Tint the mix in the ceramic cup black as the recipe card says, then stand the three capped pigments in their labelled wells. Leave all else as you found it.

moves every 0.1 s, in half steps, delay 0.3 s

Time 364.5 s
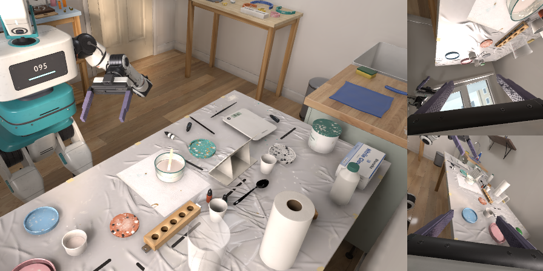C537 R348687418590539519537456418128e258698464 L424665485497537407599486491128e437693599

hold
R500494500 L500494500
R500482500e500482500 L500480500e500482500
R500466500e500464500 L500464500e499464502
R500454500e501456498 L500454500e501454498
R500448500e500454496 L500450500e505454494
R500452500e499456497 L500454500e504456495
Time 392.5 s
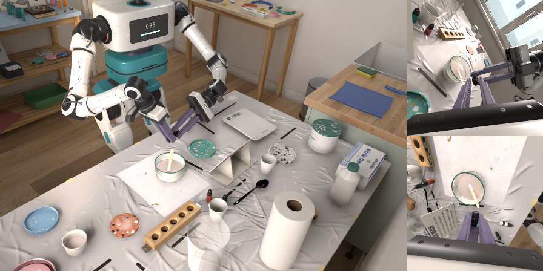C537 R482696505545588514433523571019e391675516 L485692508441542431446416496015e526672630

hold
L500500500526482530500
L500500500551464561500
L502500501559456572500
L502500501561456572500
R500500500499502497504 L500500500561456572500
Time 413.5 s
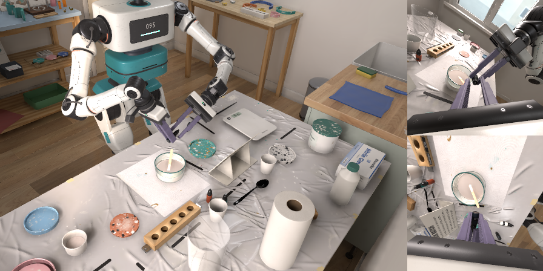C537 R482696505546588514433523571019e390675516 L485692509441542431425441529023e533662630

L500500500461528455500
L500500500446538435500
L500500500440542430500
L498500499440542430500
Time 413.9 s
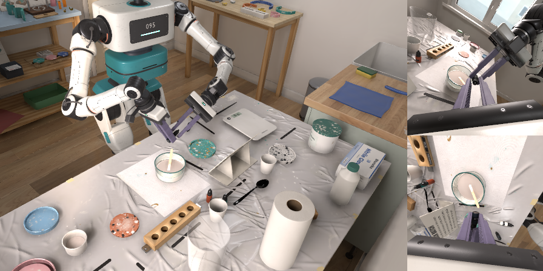C537 R482696505546588514434523571019e390675516 L485692509441542431421451538023e533663630

L500500500440542430500
L500500500441542428500
L500500500441542428500
L498500499441544428500
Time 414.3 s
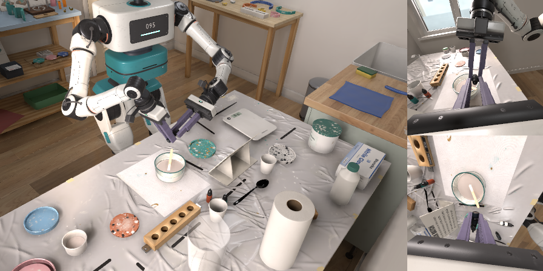C537 R482696505546588514434523571019e390675516 L485692508441542431431518570023e531665630

L500500500440544430500
L501500498438542429500
L500500500438542429500
L500500500440542430500
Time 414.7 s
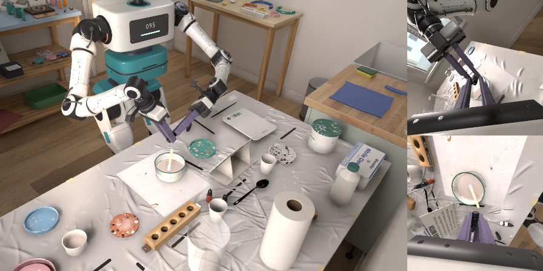C537 R482696505546588514434523571019e390675516 L485692508441542431481576563023e530667630

L500500500440542430500
L500500500441542428500
L500500500441542428500
L500500500440544430500
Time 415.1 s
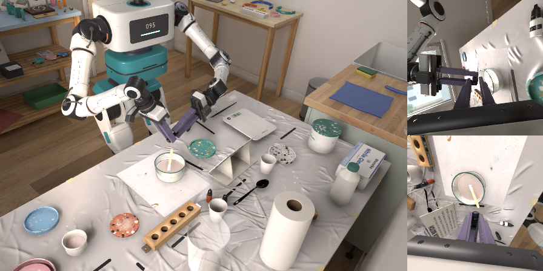C537 R482696505546588514434523571019e390675516 L485692508441542431542589518023e529669630

L500500500440544430500
L500500500440542430500
L500500500440542430500
L500500500441544428500
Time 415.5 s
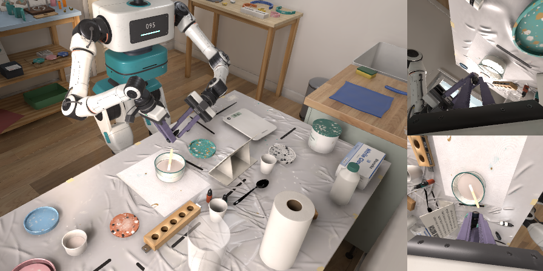C537 R482696505546588514434523571019e390675516 L485692508441542431578550463023e528670630

L500500500441542428500
L500500500440542430500
L500500500440544430500
L500500500441544428500
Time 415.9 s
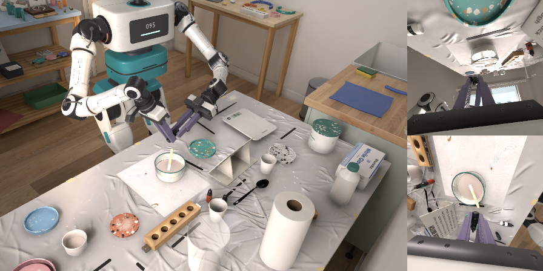C537 R482696505546588514434523571019e390675516 L485692508441542431569482430023e527670630

L500500500441542428500
L500500500440542430500
L500500500440544430500
L500500500453534445500
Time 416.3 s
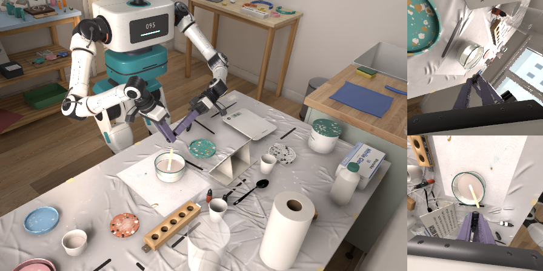C537 R482696505546588514434523571019e390675516 L485692508441542431519424438023e527671630

L500500500477516474500
hold
hold
L500500500502500501477
